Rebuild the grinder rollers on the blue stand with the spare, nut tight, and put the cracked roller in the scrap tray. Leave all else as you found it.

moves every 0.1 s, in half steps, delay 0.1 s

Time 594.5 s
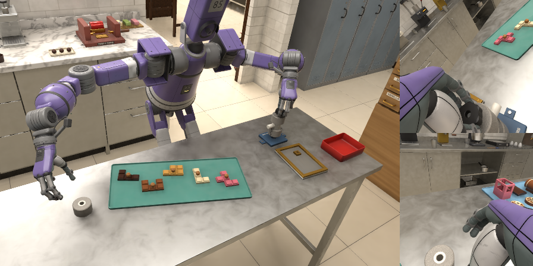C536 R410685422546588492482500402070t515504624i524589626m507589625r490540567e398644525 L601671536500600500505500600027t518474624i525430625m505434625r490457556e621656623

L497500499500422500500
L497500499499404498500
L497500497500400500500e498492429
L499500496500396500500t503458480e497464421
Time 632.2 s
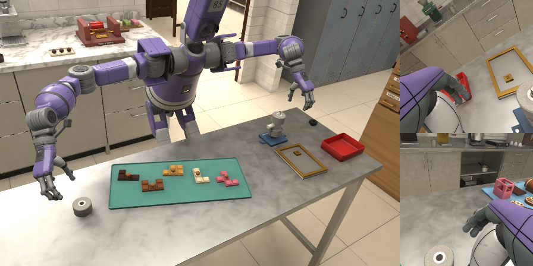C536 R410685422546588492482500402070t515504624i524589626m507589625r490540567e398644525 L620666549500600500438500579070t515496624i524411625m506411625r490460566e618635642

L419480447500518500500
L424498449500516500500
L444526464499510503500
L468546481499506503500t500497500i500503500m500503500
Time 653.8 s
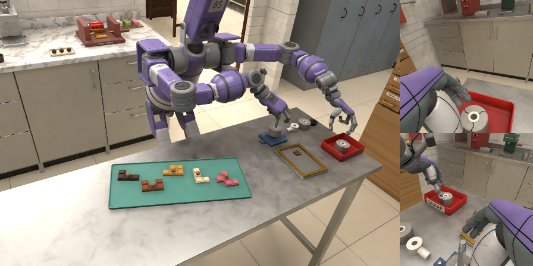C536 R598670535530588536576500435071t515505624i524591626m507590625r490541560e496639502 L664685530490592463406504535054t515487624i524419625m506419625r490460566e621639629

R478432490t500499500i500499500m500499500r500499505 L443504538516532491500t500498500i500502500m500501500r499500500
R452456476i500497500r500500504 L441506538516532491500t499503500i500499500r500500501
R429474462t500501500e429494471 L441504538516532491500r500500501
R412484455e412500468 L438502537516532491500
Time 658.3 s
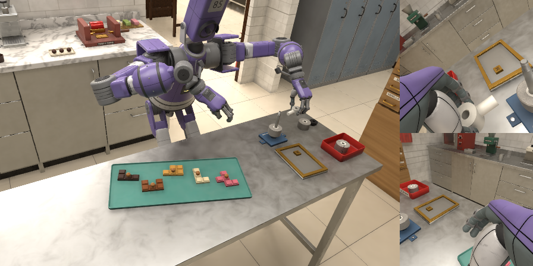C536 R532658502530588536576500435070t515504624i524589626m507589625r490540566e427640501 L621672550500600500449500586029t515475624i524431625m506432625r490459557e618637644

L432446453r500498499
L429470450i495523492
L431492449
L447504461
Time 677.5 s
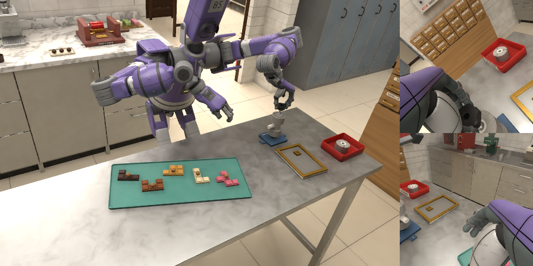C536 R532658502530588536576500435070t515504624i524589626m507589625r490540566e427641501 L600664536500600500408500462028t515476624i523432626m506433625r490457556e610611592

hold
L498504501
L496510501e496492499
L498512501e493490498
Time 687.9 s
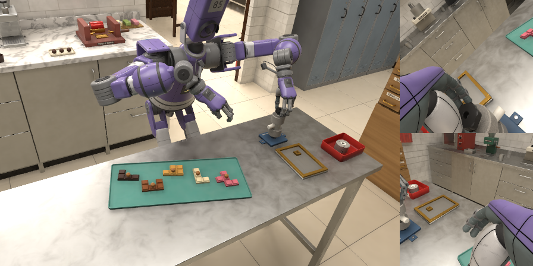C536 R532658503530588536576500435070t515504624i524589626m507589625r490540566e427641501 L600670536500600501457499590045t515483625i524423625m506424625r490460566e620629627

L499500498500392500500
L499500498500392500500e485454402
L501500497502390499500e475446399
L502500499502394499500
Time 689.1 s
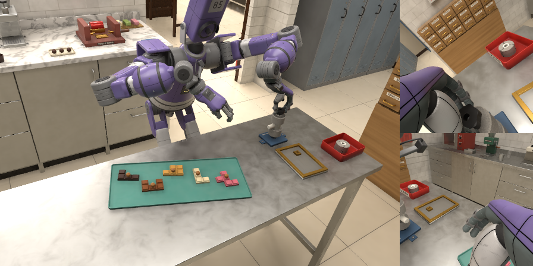C536 R532658502530588536576500435070t515504624i524589626m507589625r490540566e427641501 L600669536500600500412500453032t516477625i523431625m506430625r490460566e608610590

L500500500501564502500t503462484i498518494m499517493
L503500501500596500500t503464485r500500497e530506572
L503500501500608500500t503464485i498519494m499518493r500500497
L501500502500612500500t502465487i498518495m499517494e541544598
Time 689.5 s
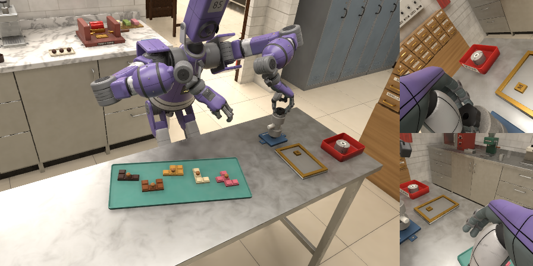C536 R532658502530588536576500435070t515504624i524589626m507589625r490540566e427641501 L600670535500600500401500512028t516475624i523432625m506431624r490460562e613612603

L501500502498612501500t501469489i498516496m500515495r500500497e540570603
L503500501498612501500t501474491i498513497m500512496r500499497
L503500501500610500500t500479494i499510498m500509497
L501502502500608500500t499485496i500507498m500507498r500499497
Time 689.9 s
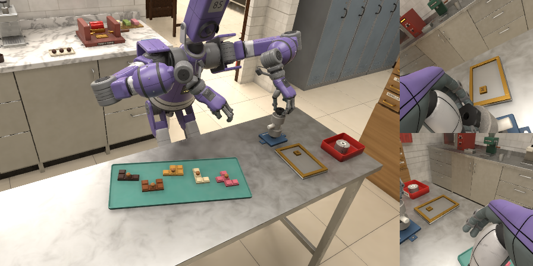C536 R532658503530588536576500435070t515504624i524589626m507589625r490540566e427641501 L600669536500600501443499582029t516475624i523431625m506431625r490459558e620626623

L502502499498604501500t498489498i500506499m500505499
L503500501499600503500t498491498r500499498
L501500502501602502500t499487497i499507499m500507498
L502502499500600500500t500483496i499510498m500509497e503504482
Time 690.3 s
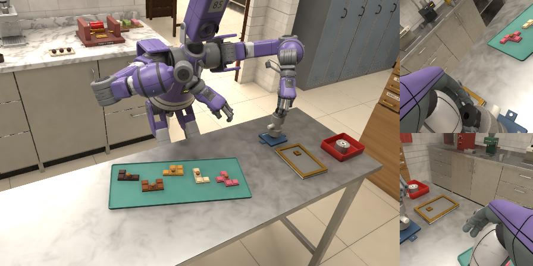C536 R532658502530588536576500435070t515504624i524589626m507589625r490540566e427641501 L600669536501600501516499599030t515476624i524431626m506430625r490458556e620632631

L502502499501602502500t500483495r500499500
L502502499501602502500
L500502500501606502500t500484496
L500502500501608502500e498494410
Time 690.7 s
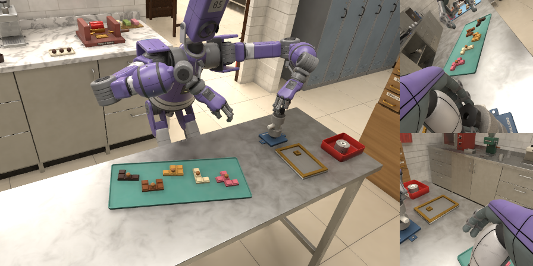C536 R532658503530588536576500435070t515504624i524589626m507589625r490540566e427641501 L600670536501600500575500567029t515475624i524431626m506430625r490457556e621633624

L500502500500608500500t500483496m500510497
L500500500500612500500e483490398
L500500500502608499500e476484401
L500500500501608497500
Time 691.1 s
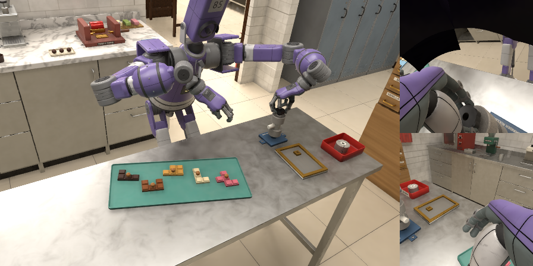C536 R532658502530588536576500435070t515504624i524589626m507589625r490540566e427641501 L600670536500600499600500490029t514476624i524432626m507431625r490457556e619631604

L500502500499602498500t501484496i498507498m499508497e471484423
L499502498500596500500e463450438
L500500500502568499500t501492498i499503499m500504499e465436465
L500500500501524497500t499500500i501500500m501500500
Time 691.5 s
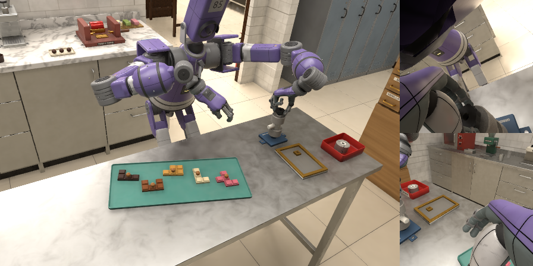C536 R532658502530588536576500435070t515504624i524589626m507589625r490540566e427641501 L600670536499600500564501423030t515476624i523432625m506431625r490457556e611622586

L500500500499472498500t499501500i501499500m501499500
L501500502500424500500t499501500i501499500m500498500e519496544
L501502502500398500500t500501500i500498500m500498500
L500500500500390500500t500502500i500497500m500497500
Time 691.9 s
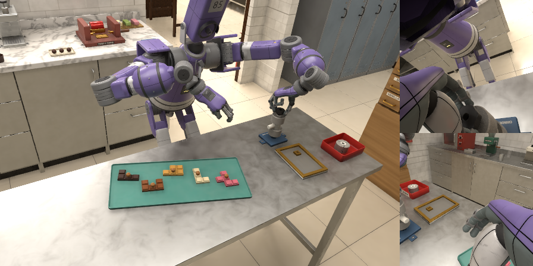C536 R532658502530588536576500435070t515504624i524589626m507589625r490540566e427641501 L600670536500600500591500459034t514479625i525430625m507429625r490457556e614621593

L500500500498386501500t500507500i499493500m500494500r500502504
L501500502498386501500t500505500r500501505
L501498502498386501500t501503500r500501505e520524605
L500498500500386500500r500501505
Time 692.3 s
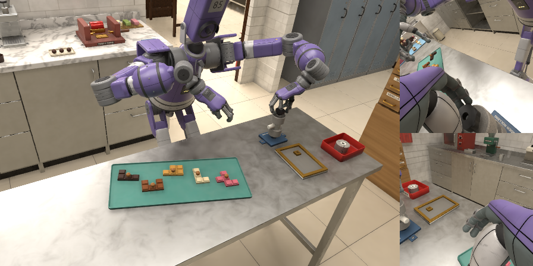C536 R532658503530588536576500435070t515504624i524589626m507589625r490540566e427641501 L600670536501600501591499542045t514484625i524423626m507423625r490458561e620625615

L500500500498394501500r500501505
L500500500498398501500r500501504
L500498500498400501500e497514556
L498498501498406501500e500522532
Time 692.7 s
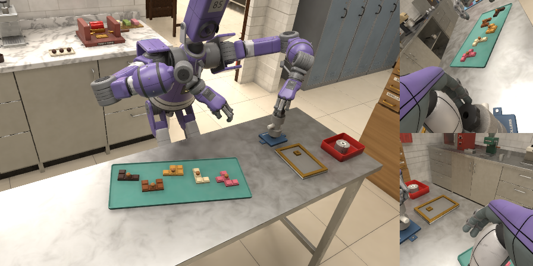C536 R532658503530588536576500435070t515504624i524589626m507589625r490540566e427641501 L600670536500600501535499594045t515483625i524423625m507423625r490459566e620627630

L497500499498408501500e503524510
L501500497500404500500
L502500499500400500500e503494465
L499498498500396500500
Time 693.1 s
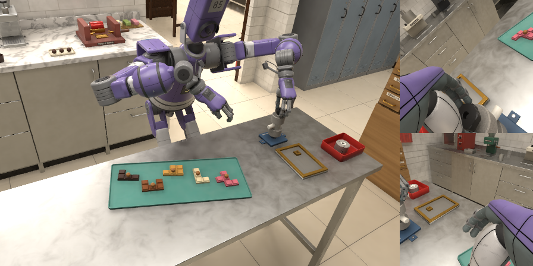C536 R532658503530588536576500435070t515504624i524589626m507589625r490540566e427641501 L600670536500600501465499594045t515483625i524423625m507423625r490459566e620629628

L499500498500392500500
L501500497499388498500e490454404
L502502499502388499500t500499500i500501500m500501500e479450397
L500500500502388499500t500495500i500505500m500505500e470452396
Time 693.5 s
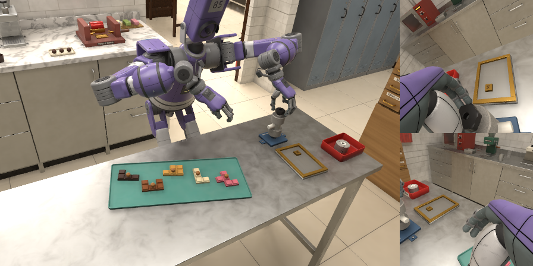C536 R532658502530588536576500435070t515504624i524589626m507589625r490540566e427641501 L600670536499600499408499539045t515483625i524423625m507423625r490459566e618621610

L500500500502388499500e463458401
L500498500504418499500t500495500i500505500m500505500e467462433
L500498500504462499500t500495500i500505500m500505500
L501500502t500496500i500505500m500505500
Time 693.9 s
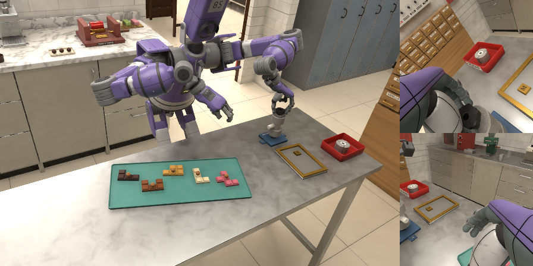C536 R532658502530588536576500435070t515504624i524589626m507589625r490540566e427641501 L600670535500600500402500481034t515478625i524429626m507429625r490459566e612614595

Lt500499500i500501500m500501500
Lt501482495i499508498m499507497r500500499
L500500500500530500500t502468488i498514495m499514494r500500497
L500502500500574500500t503465487i498516495m499515494
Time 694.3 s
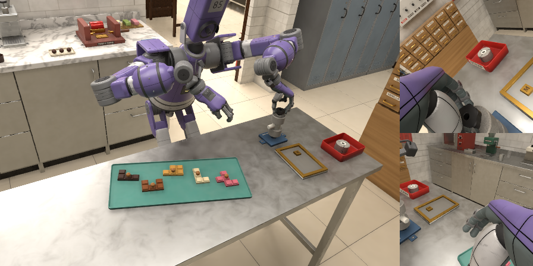C536 R532658502530588536576500435070t515504624i524589626m507589625r490540566e427641501 L600670536500600501401500484030t516476624i524431625m506431625r490459565e612614595

L501500502498602501500t503467488i498517495m500516494r500500497e530522591
L501500502498610501500t502468488r500500497
L501500502500610500500t502470490i498515496m500515495
L500500500500612500500t501474491i498514496m499513495r500500497
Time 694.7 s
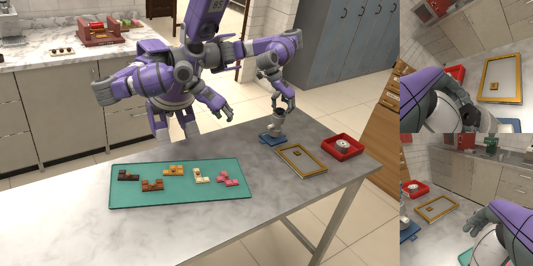C536 R532658502530588536576500435070t515504624i524589626m507589625r490540566e427641501 L600670536500600501422500563028t516475624i524432625m507431625r490459561e619622617

L500500500500612500500t500477493i498512497m499511496r500499497
L501500502498606501500t500481495i499510498m499509497
L501500502499602503500t499484496i499508498m500508498r500499498
L502500499499600503500t499486496r500499498
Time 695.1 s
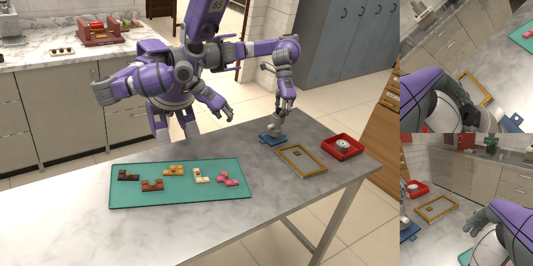C536 R532658502530588536576500435070t515504624i524589626m507589625r490540566e427641501 L600670536501600501482499598029t516475624i524431625m506431625r490458558e620630629

L502500499500598500500t499487497i499508498m500508498
L500500500500600500500t500485496i499508498r500499499
L500500500501600502500t500480494i499511497m500511496e504496454
L502500499501606502500t500479494
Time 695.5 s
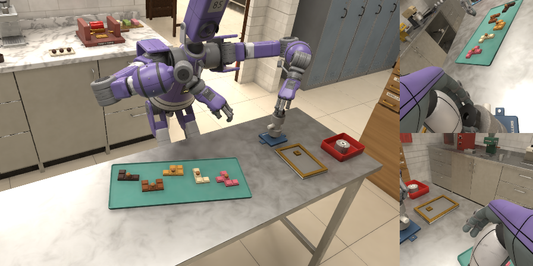C536 R532658502530588536576500435070t515504624i524589626m507589625r490540566e427641501 L600670536501600500553499585030t515475624i524431625m506431625r490457556e621633628

L502500499500610500500t501478494i499512497m500512496
L500500500500610500500t501477493i498512497
L500500500500612500500e486494401
L500500500500612500500t501478494e478484396
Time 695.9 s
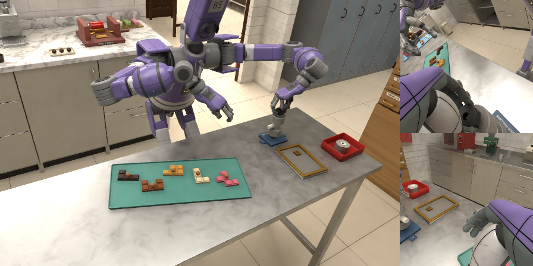C536 R532658502530588536576500435070t515504624i524589626m507589625r490540566e427641501 L600670536500600500598500518029t515475624i524432625m507431625r490457556e621633611

L500500500500608500500i498511497
L500500500501602497500e471490419
L500500500501594497500t501480494i499510497m499510496e467460437
L500500500499572498500t500487497i500506499m500506498e469442456
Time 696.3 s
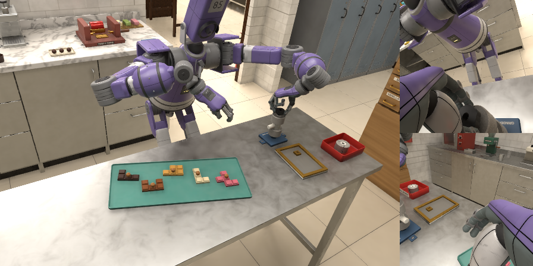C536 R533658502530588536576500435070t515504624i524589626m507589625r490540566e427641501 L600670536499600500578500437029t515476624i523432625m506431625r490457556e614628588

L500500500499538498500t500498500i500501500m500501500
L500500500499490498500t500501500i500499500m500499500
L501500502500440500500t500501500i499498500m500498500e516496535
L501500502500404500500t500501500i499498500m500498500
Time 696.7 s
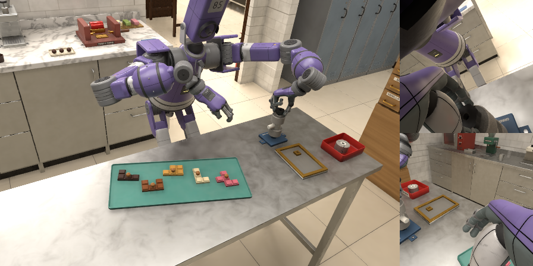C536 R532658502530588536576500435070t515504624i524589626m507589625r490540566e427641501 L600670536500600500580500440033t515478625i524430625m506430625r490457556e613623589

L500500500500390500500t500502500i500497500m500497500e529502583
L500500500500390500500t500506500i500494500m500494500r500501503
L501500502500388500500r500502506
L501500502500386500500t500504500r500503507
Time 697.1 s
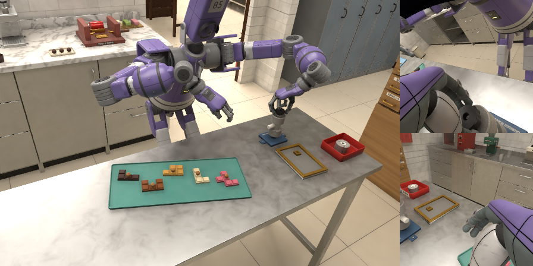C536 R532658502530588536576500435070t515504624i524589626m507589625r490540566e427641501 L600670536501600500598499518043t515482625i524425625m506424625r490458559e619624608

L501500502498386501500t500501500r500501506
L500500500498388501500r500500504
L500498500498394501500
L499498498498400501500
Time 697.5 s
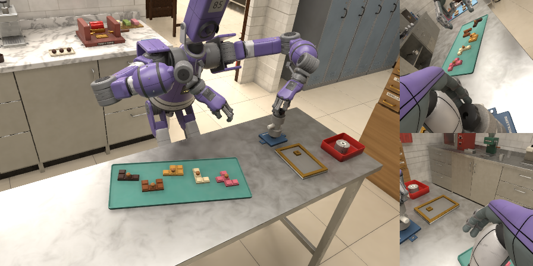C536 R532658503530588536576500435070t515504624i524589626m507589625r490540566e427641501 L600670536501600501554499584045t515484625i523423625m506423625r490459565e620627627

L497500499498406501500r500500501e499516536
L498500501498410501500e502524514
L500500500498406501500e504518494
L502500499500400500500
